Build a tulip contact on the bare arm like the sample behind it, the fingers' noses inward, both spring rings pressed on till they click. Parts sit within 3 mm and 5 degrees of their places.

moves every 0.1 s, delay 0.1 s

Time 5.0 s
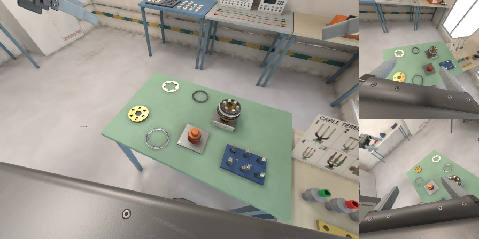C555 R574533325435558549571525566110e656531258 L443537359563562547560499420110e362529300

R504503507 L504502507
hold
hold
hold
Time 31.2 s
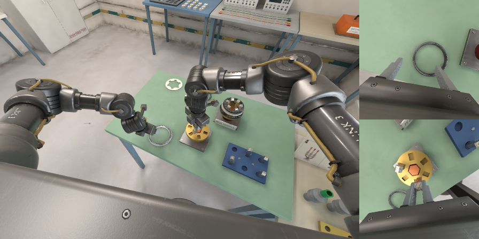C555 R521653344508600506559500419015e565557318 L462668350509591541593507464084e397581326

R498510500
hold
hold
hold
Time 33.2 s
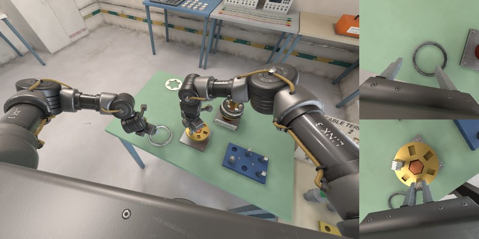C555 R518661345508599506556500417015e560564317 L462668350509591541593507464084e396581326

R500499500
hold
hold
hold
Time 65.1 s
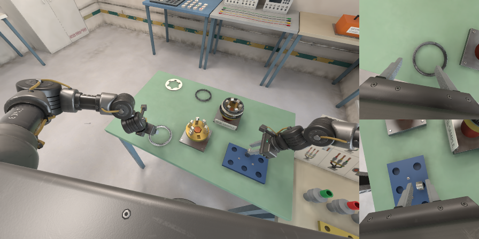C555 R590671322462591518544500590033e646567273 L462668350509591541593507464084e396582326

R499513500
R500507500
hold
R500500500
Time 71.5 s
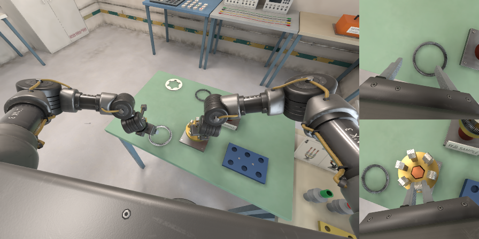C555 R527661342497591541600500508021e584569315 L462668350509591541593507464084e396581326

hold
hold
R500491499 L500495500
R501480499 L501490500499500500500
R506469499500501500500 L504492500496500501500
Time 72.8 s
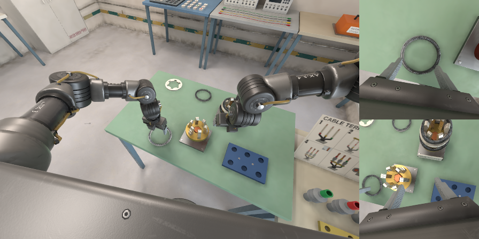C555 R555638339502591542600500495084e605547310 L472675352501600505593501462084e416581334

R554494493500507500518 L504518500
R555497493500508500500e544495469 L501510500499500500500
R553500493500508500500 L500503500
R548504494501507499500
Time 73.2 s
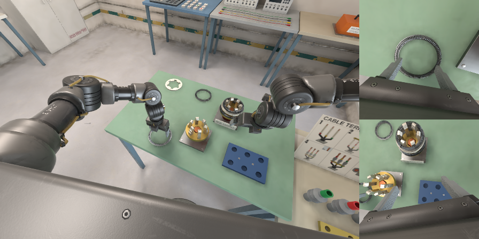C555 R577636336506591541599500484110e624545299 L474681352500600499593500462084e422585334

R539508495500505499500
R525512497500503500500
R512514499
R504510500
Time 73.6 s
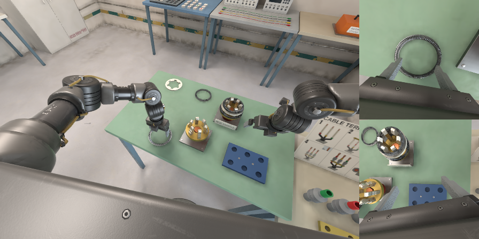C555 R591639334509591541598500478110e636547288 L474681352500600500593500462084e422585334

R500503500
hold
hold
hold
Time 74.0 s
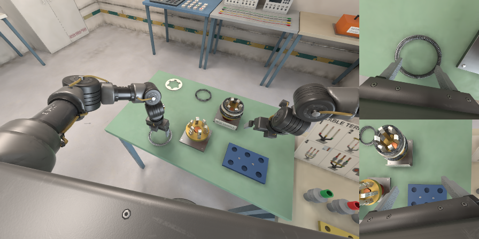C555 R592641334509591541598500478110e637549287 L474681352500600500593500462084e423585334

hold
L500508501
L499516501
L499519500
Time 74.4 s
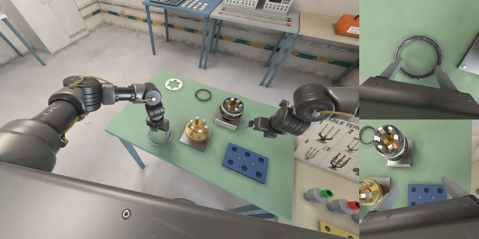C555 R592641334509591541598500478110e637549288 L474683352500600500593500462084e423585334

L500516500501500500518
L501510500
hold
hold
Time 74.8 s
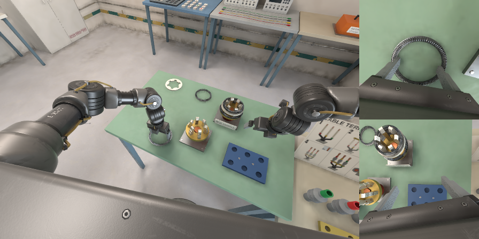C555 R592641334509591541598500478110e637549288 L474689353500600500593500462095e425589333

hold
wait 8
L501489500
L502476500500501500500
L508460500500503500500
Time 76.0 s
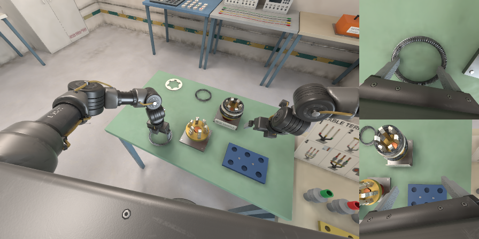C555 R592641334509591541598500478110e637549288 L474687352500600500593500462096e424588333

L515451499500505500500e504466513
L524448499500507500500e519453518
L532450498499510500500e528451517
L539455498499512501500e537455513
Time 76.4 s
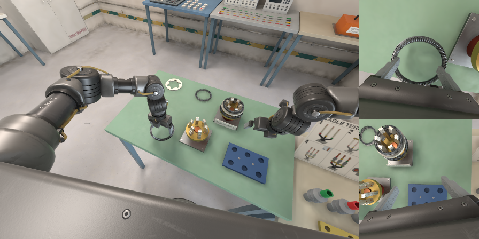C555 R592641334509591541598500478110e637549288 L479670352500600501590500456096e426575338

L544460498500514501500e543461509
L548466498500515500500e545470504
L551471497500516500500e549474500
L554477497500517500500e555474496
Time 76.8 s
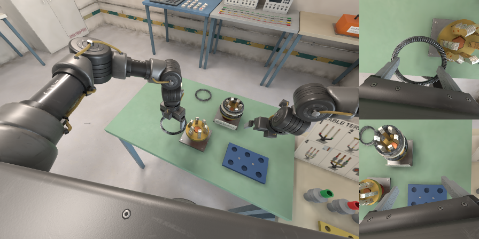C555 R591641334509591541598500478110e637549287 L499652351500600500579500438096e447558342

L556484498500517500500e558480492
L553496498500516500500
L547508498500514500500
L529523499500509500500
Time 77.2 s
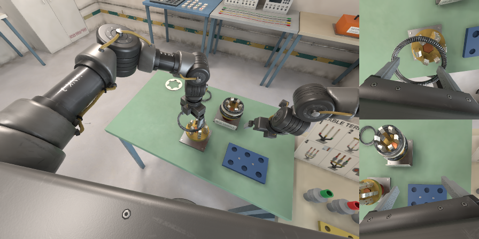C555 R591641334509591541598500478110e637549288 L518647351500600500564500423096e465552339

L514532500500505499500
L502531500
L499524500
L499513500
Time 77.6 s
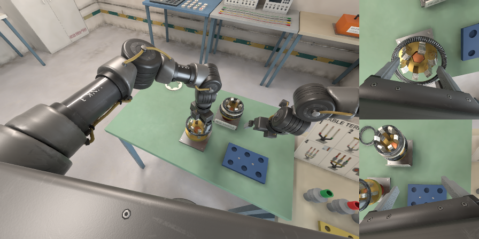C555 R591641334509591541598500478110e637549287 L527658350500600500556500417096e475560335

hold
hold
hold
hold
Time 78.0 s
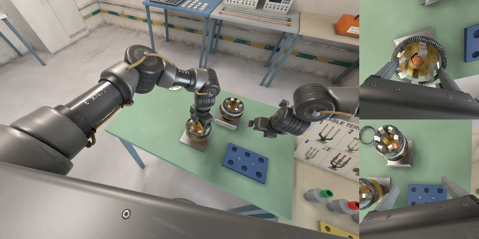C555 R591641334509591541598500478110e637549288 L527661350500600500557500418096e475563334

hold
hold
L499499500
hold
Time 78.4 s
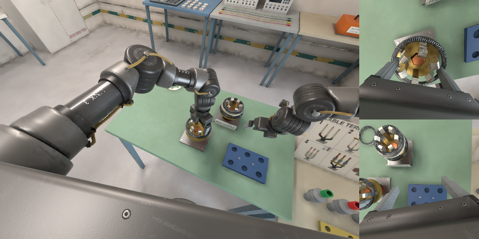C555 R592641334509591541598500478110e637549287 L527661350500600500557500418096e475562334

L499499500
hold
hold
hold
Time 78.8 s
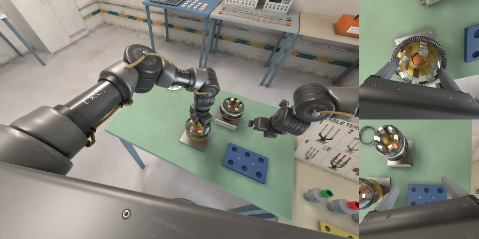C555 R592641334509591541598500478110e637549287 L526661350500600500557500418096e475562334

L499501500
L499503500
L499504500
L499505500
L499505500
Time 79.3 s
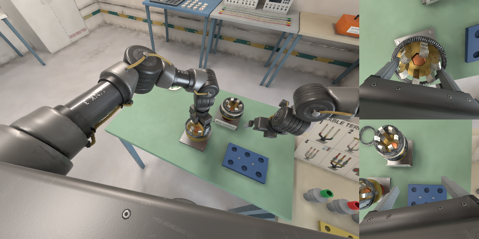C555 R592641334509591541598500478110e637549287 L526662351500600500557500418096e475563334

L499505499
L500505499
L500505499
L500505500
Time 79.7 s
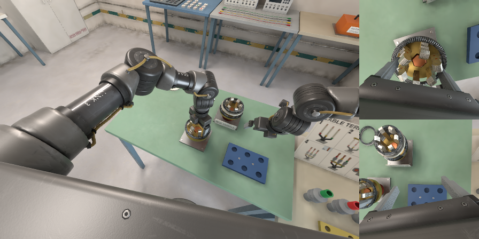C555 R592641334509591541598500478110e637549287 L526664350500600500557500418096e475565334

L499505500
L500505500
L500505500
L500504500
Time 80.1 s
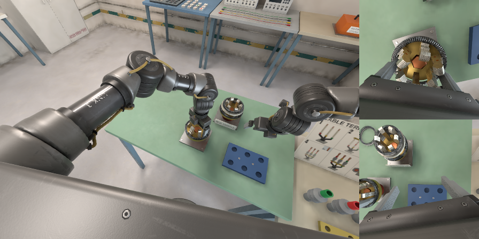C555 R592641334509591541598500478110e637549287 L526667350500600500557500418096e476566333

L500504499
L500503499
hold
hold
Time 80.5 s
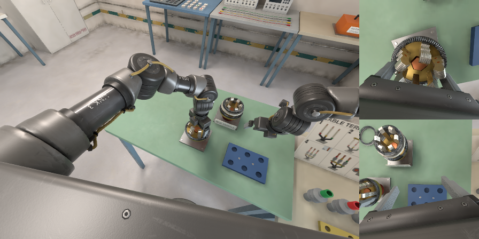C555 R592641334509591541598500478110e637549287 L526668350500600500557500418096e476568333

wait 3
L499501500
L499503500
L499505500
L499507499
L499509499
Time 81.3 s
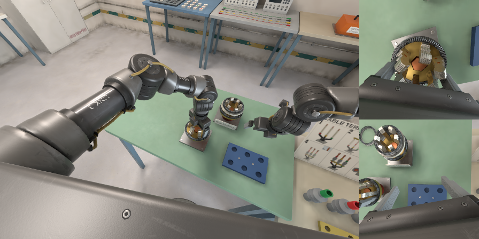C555 R592641334509591541598500478110e637549288 L526669351500600501557500418096e476568333

L499511500
L499513500
L499514499
L499516499
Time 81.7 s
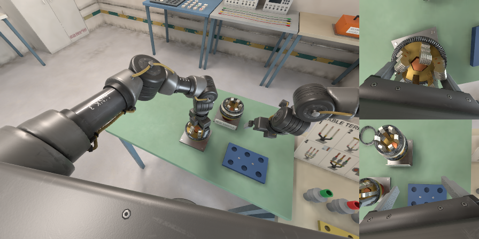C555 R592641335509590542598500478110e637549289 L526669352500600501557500418096e477569334

L499518499
L499520499
L501502503
hold
